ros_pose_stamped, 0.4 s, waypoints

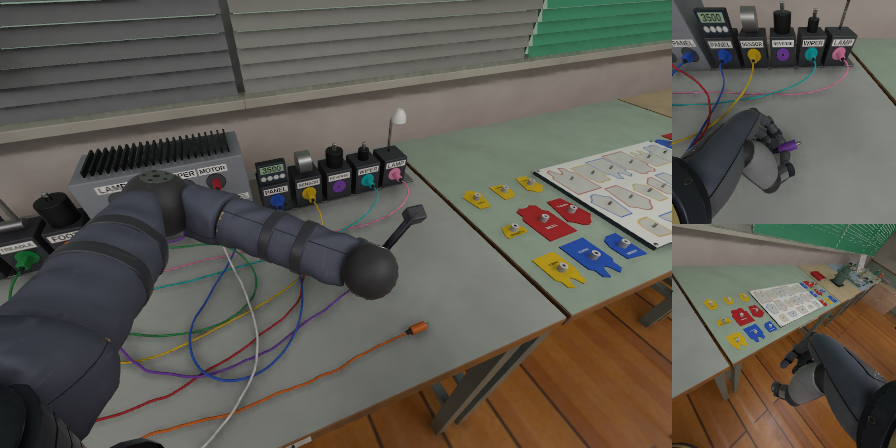R 430 -382 1090, 8 24 -97, 94 -34 -1, 13, tips 15 27 125, 15 67 126, 7 43 74, -10 40 66, -22 39 60. L 526 73 819, 40 -40 -82, -56 -82 12, 2, tips 18 -34 106, 18 -58 108, 6 -45 63, -10 -41 56, -22 -42 51. Base. Head 20 43. Camera 128 28 1296, 69 25 -68, 34 -94 0
right_pose: {position: {x: 0.4299, y: -0.3817, z: 1.0899}, orientation: {x: -0.813, y: -0.568, z: -0.105, w: 0.077}}
right_gripper: {position: 0.0131}
right_thumb: {thumb_x: 0.0149, thumb_y: 0.0271, thumb_z: 0.1246}
right_index: {index_x: 0.0150, index_y: 0.0671, index_z: 0.1256}
right_middle: {middle_x: 0.0067, middle_y: 0.0433, middle_z: 0.0740}
right_ring: {ring_x: -0.0098, ring_y: 0.0401, ring_z: 0.0661}
right_little: {little_x: -0.0216, little_y: 0.0392, little_z: 0.0597}
left_pose: {position: {x: 0.5256, y: 0.0728, z: 0.8190}, orientation: {x: 0.917, y: -0.267, z: 0.260, w: 0.142}}
left_gripper: {position: 0.0024}
left_thumb: {thumb_x: 0.0180, thumb_y: -0.0339, thumb_z: 0.1059}
left_index: {index_x: 0.0184, index_y: -0.0578, index_z: 0.1077}
left_middle: {middle_x: 0.0065, middle_y: -0.0448, middle_z: 0.0629}
left_ring: {ring_x: -0.0102, ring_y: -0.0414, ring_z: 0.0564}
left_little: {little_x: -0.0219, little_y: -0.0418, little_z: 0.0513}
base: {forward: 0.0000, left: 0.0000, turn_left: 0.000}
head: {pan: 0.349, tilt: 0.742}

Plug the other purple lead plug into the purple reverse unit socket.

right_pose: {position: {x: 0.4298, y: -0.3813, z: 1.0902}, orientation: {x: -0.813, y: -0.568, z: -0.105, w: 0.077}}
right_gripper: {position: 0.0130}
right_thumb: {thumb_x: 0.0150, thumb_y: 0.0277, thumb_z: 0.1239}
right_index: {index_x: 0.0148, index_y: 0.0663, index_z: 0.1253}
right_middle: {middle_x: 0.0066, middle_y: 0.0434, middle_z: 0.0742}
right_ring: {ring_x: -0.0099, ring_y: 0.0402, ring_z: 0.0663}
right_little: {little_x: -0.0214, little_y: 0.0392, little_z: 0.0597}
left_pose: {position: {x: 0.5642, y: 0.1037, z: 0.8385}, orientation: {x: 0.934, y: -0.125, z: 0.271, w: 0.197}}
left_gripper: {position: 0.0000}
left_thumb: {thumb_x: 0.0192, thumb_y: -0.0431, thumb_z: 0.1010}
left_index: {index_x: 0.0199, index_y: -0.0487, index_z: 0.1027}
left_middle: {middle_x: 0.0065, middle_y: -0.0449, middle_z: 0.0629}
left_ring: {ring_x: -0.0101, ring_y: -0.0434, ring_z: 0.0555}
left_little: {little_x: -0.0212, little_y: -0.0410, little_z: 0.0518}
